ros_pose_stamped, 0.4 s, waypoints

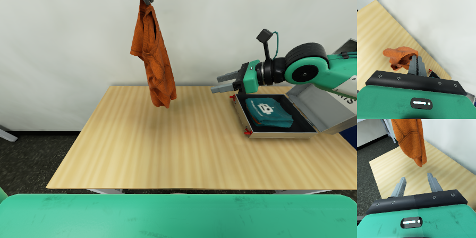R 495 -140 337, 42 73 -54, 88 -48 3, 59. L 595 84 546, 65 0 -76, 44 -82 38, 3. Base. Head 0 50. Camera 131 -1 581, 64 0 -77, 0 -100 0
right_pose: {position: {x: 0.4952, y: -0.1399, z: 0.3366}, orientation: {x: -0.749, y: -0.456, z: -0.420, w: 0.233}}
right_gripper: {position: 0.0593}
left_pose: {position: {x: 0.5951, y: 0.0842, z: 0.5455}, orientation: {x: 0.894, y: 0.282, z: 0.330, w: 0.106}}
left_gripper: {position: 0.0026}
base: {forward: 0.0000, left: 0.0000, turn_left: 0.000}
head: {pan: 0.002, tilt: 0.874}

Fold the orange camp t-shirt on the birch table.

right_pose: {position: {x: 0.5050, y: -0.1145, z: 0.3531}, orientation: {x: -0.724, y: -0.428, z: -0.473, w: 0.261}}
left_pose: {position: {x: 0.5955, y: 0.0751, z: 0.5454}, orientation: {x: 0.850, y: 0.399, z: 0.309, w: 0.148}}
left_gripper: {position: 0.0052}
